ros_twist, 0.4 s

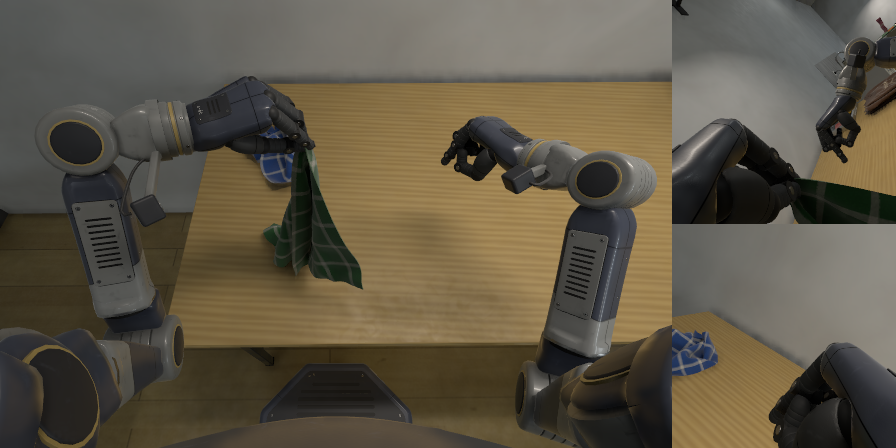R 481 -196 1034, 25 40 -88, 90 24 37, 0, tips 21 44 81, 18 48 125, 6 44 74, -10 40 66, -22 39 59. L 417 51 1144, 29 -60 -75, -20 72 -66, 0, tips 19 -49 123, 22 -57 128, 7 -46 125, -12 -47 121, -27 -48 109. Base. Head 0 60. Camera 100 0 1479, 50 0 -87, 0 -100 0

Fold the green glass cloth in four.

right_twist: {linear: {x: 0.000, y: 0.000, z: 0.000}, angular: {x: 0.00, y: 0.00, z: 0.00}}
right_gripper: {position: 0.000}
right_thumb: {thumb_x: 0.000, thumb_y: 0.000, thumb_z: 0.000}
right_index: {index_x: 0.000, index_y: 0.000, index_z: 0.000}
right_middle: {middle_x: 0.000, middle_y: 0.000, middle_z: 0.000}
right_ring: {ring_x: 0.000, ring_y: 0.000, ring_z: 0.000}
right_little: {little_x: 0.000, little_y: 0.000, little_z: 0.000}
left_twist: {linear: {x: 0.048, y: -0.077, z: 0.131}, angular: {x: -0.23, y: -0.07, z: -0.11}}
left_gripper: {position: 0.000}
left_thumb: {thumb_x: 0.000, thumb_y: 0.000, thumb_z: 0.000}
left_index: {index_x: 0.000, index_y: 0.000, index_z: 0.000}
left_middle: {middle_x: 0.000, middle_y: 0.000, middle_z: 0.000}
left_ring: {ring_x: 0.000, ring_y: 0.000, ring_z: 0.000}
left_little: {little_x: 0.000, little_y: 0.000, little_z: 0.000}
cmd_vel: {linear: {x: 0.000, y: 0.000}, angular: {z: 0.000}}
head: {pan: 0.00, tilt: 0.00}
